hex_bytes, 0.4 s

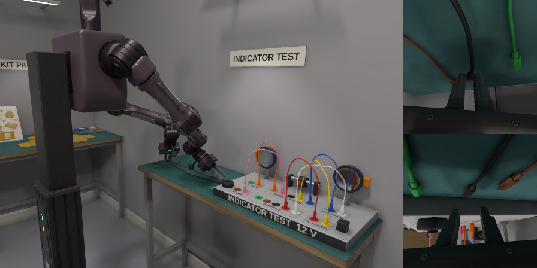R 104 471 1259, 72 62 -32, 41 0 91, 29. L -189 477 1552, -17 82 55, -96 0 -29, 12. Base. Camera 1316, 0 21 98, 100 -1 0

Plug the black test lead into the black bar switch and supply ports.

81780681886F80385CBD77FE7F67EB819883820FFF800800800
